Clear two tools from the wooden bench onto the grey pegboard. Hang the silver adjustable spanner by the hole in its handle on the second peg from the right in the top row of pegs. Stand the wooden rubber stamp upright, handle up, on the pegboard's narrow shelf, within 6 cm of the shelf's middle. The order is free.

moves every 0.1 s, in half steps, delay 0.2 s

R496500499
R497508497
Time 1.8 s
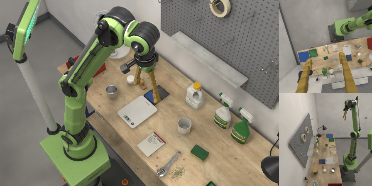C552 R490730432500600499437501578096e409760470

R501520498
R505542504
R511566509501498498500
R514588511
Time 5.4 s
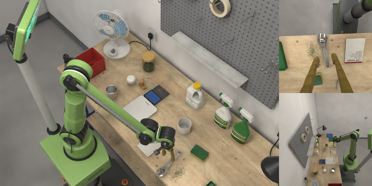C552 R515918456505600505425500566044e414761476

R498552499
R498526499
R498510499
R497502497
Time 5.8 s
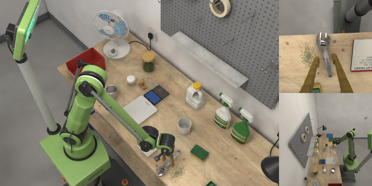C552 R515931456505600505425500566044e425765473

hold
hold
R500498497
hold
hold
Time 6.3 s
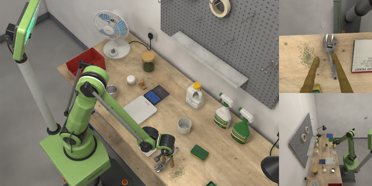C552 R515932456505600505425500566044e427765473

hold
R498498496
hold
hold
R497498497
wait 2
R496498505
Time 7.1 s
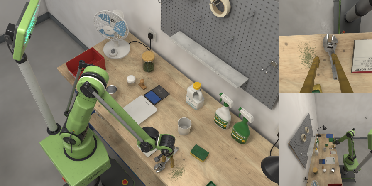C552 R515932456505600505425500566044e427765473

R494500511500502500500
R486504520500504500500
R484506526500504500500
R487504523500504500500
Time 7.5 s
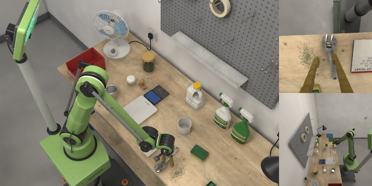C552 R515932457505600505425500566044e426765473

R490502515
R495500506
hold
hold
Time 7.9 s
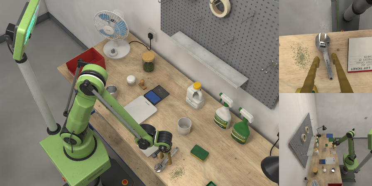C552 R512933462505600505427500568044e426765475

hold
R498500499500500500494
R497506500
R497510500
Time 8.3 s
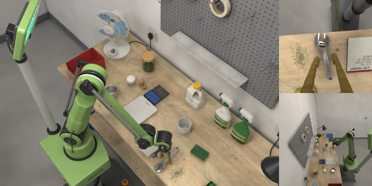C552 R512933462505600505427500568044e426765475

R497510500500498500500
R497510500
R497510500
R498510499
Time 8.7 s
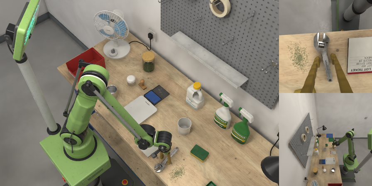C552 R512935463505600505426500568038e428766475

R500510497
R500510497
R498498499
hold
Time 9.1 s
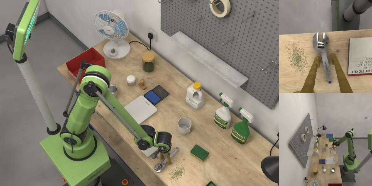C552 R512937463505600505426500568038e430766474

hold
hold
hold
hold
R500498497500500500492
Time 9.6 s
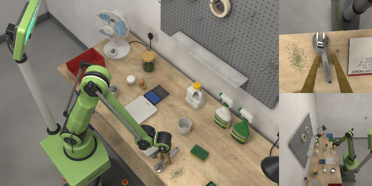C552 R512937463505600505426500568038e430766474

hold
hold
R498500499
R498500499501500498470
hold
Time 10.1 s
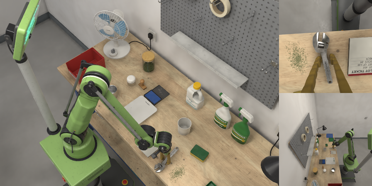C552 R512937463505600505426500568030e430766474

hold
hold
hold
R500500497500500500500
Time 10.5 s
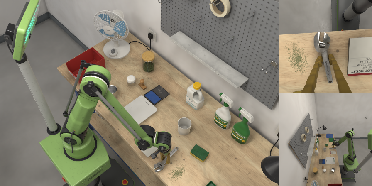C552 R512937463505600505427500568022e430766474

hold
hold
R500488497
R500472497
R497444497
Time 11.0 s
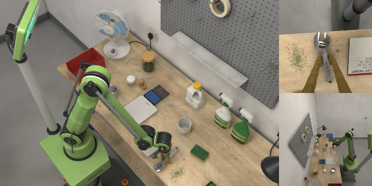C552 R512937463505600505427500568021e429766474

R496418499
R497398497
R498388499
R500384500503500497500
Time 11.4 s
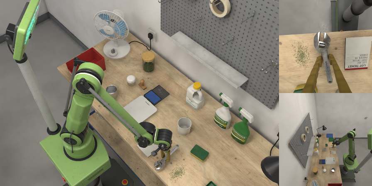C552 R512924463504600505426500568021e414761478

R500382503504502495500
R505384504505502494500
R509384508508502494500
R514386514510502490500
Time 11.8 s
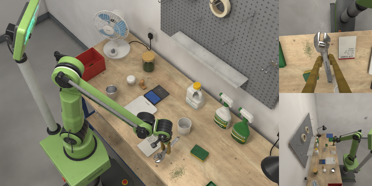C552 R512903463506600506427500568021e398757481

R517388517510502490500
R522388521512502489500
R527390524512504489500
R530394527513504487500
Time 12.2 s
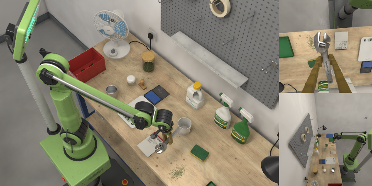C552 R516876467512598513428500569021e379757486

R533394532513504487500
R538396536513502487500
R541398541513502487500
R545404542514504486500
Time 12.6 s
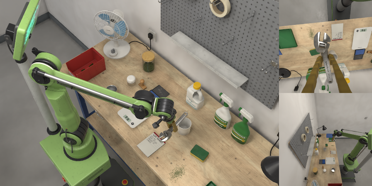C552 R523854474520596520430500571021e373757487

R549404545514504486500
R550408549513504485500
R553410552513504485500
R553410552514504486500
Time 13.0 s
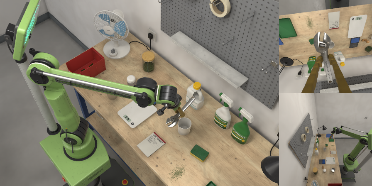C552 R531837482528592527431500573021e372757487

R555410550514502486500
R553410549514502486500
R553410549513504485500
R553410549513504485500
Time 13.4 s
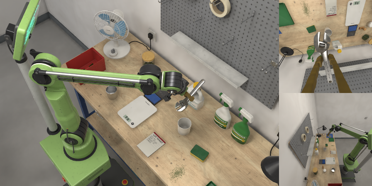C552 R543819493537587533433500574021e375757486

R553410549511502486500
R552408547512502489500
R553406546512502489500
R551408545510502488500
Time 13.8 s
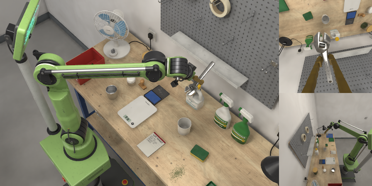C552 R556798505546580539435500576021e383757485

R550408543509502489500
R547412541508502491500
R545420534505502494500
R531440523
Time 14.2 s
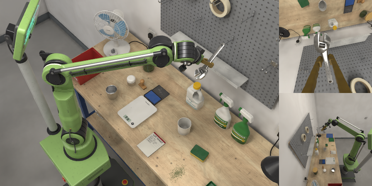C552 R565781514551575543436500577021e390757485

R515460513503500497500
R505480504
hold
R500496497
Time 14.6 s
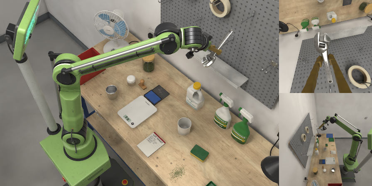C552 R573769520553573544436500577021e399758485

hold
hold
hold
hold
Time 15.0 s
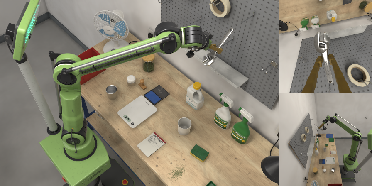C552 R573768520553572544436500577021e399758485

hold
R497496495
hold
hold
R495496496
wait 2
R498490496
R502480494
R505466491497500503500
R508456491496498505500
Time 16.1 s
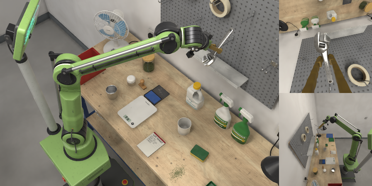C552 R573767520553572544436500577021e400758485

R511448493496498505500
R514448493496498505500
R515452497497498503500
R520460504499498502500
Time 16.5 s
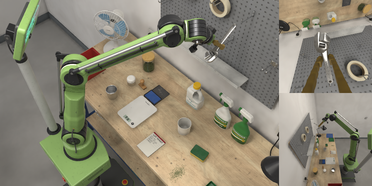C552 R576758519550575542436500576021e412760485

R519476508
R515492510
R511502509
R508504506
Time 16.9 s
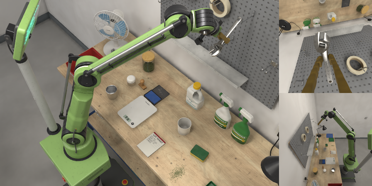C552 R580752520548577542435500576021e422763486

R507506504
R502506501
R500506500
R502508501501500498500
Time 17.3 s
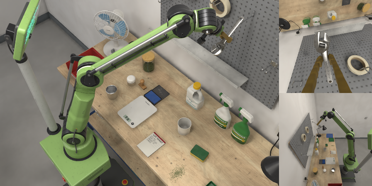C552 R582753522549577542435500576021e423763486

R506512502503500497500
R506514502504500495500
R506514502506500492500
R506514505506500492500
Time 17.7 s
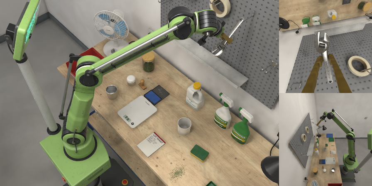C552 R584756523550575543435500576021e421763486

R503508503505500494500
R500502500
R498498496501500498500
hold
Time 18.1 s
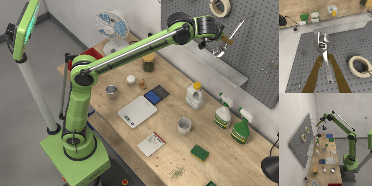C552 R585759525553571546435500576021e417761486

hold
R500502500504500495500
R505506504508500491500
R506510505510500488500
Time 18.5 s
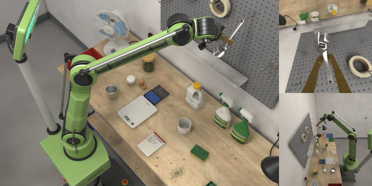C552 R586760525554571546435500576021e415761486

R509512505511500486500
R509512505513500485500
R509510505514500483500
R509510508514500483500
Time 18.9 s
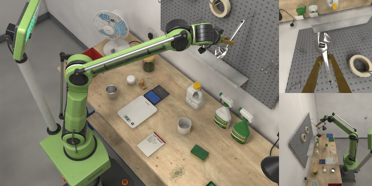C552 R588763527560562551435501576021e409759486

R509508508514500483500
R511508509514500483500
R512508507515500484500
R512508507515500484500
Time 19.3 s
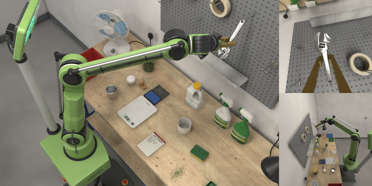C552 R590765529566550556435501576021e405759485

R514506509514500483500
R512504510514500483500
R515504513514500483500
R519506515515500481500
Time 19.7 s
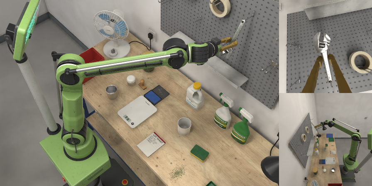C552 R594767531571536561435501576021e402758485

R520504516516500480500
R522504518518500478500
R523502519516500480500
R523502519515500481500
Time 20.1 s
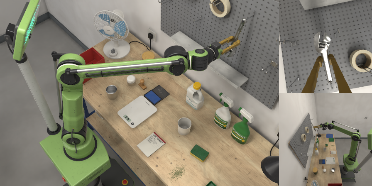C552 R598769535575517564435502576021e404758486

R523500516514500483500
R518500512511500486500
R517500511510500490500
R509500508506500492500
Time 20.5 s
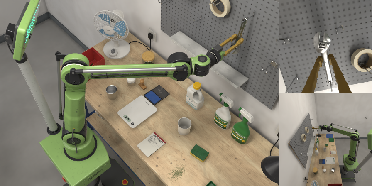C552 R603770539576501565435502576021e408759486

R503498505504500495500
R502498501
hold
hold
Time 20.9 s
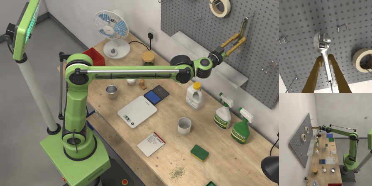C552 R606770542576494565435502576021e411760487

hold
R497498497
R497502497500500500525
hold
hold
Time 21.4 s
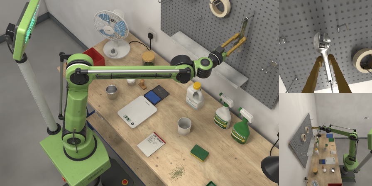C552 R607771542576494565435502576021e412760487

hold
hold
hold
hold
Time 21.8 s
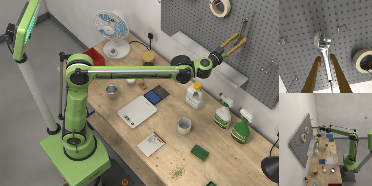C552 R606771542576494565435502576040e412760487

hold
hold
R491498492
R481498485
R469496472
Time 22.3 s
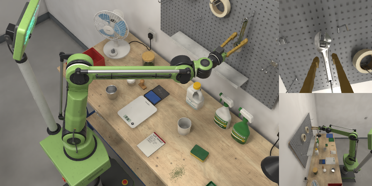C552 R606771542576494565435502576046e412760487

R456496462
R450498457
R452498458
R464498468
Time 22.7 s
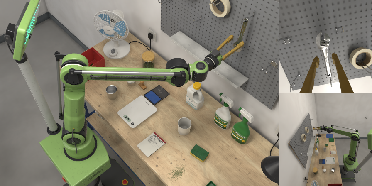C552 R598771535576494565435502576046e404758486

R477498478
R488498490
hold
hold
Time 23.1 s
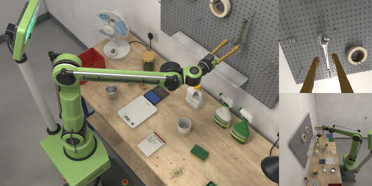C552 R593771531576494565435502576046e399758485

hold
R489504501
R477512509
R457526521
R441540531
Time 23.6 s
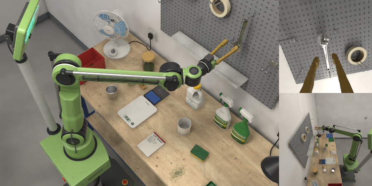C552 R592772531576494565435502576046e398757485

R427550539497502503500
R420554543495502506500
R418556544492502509500
R418560544491502511500
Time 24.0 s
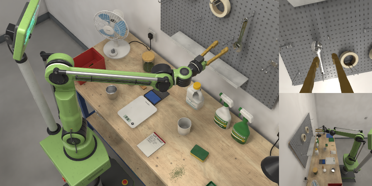C552 R582780538576494564436502577046e389757485

R416560545490502512500
R418558544489502514503
R419558542490502515500
R418558544489502517500
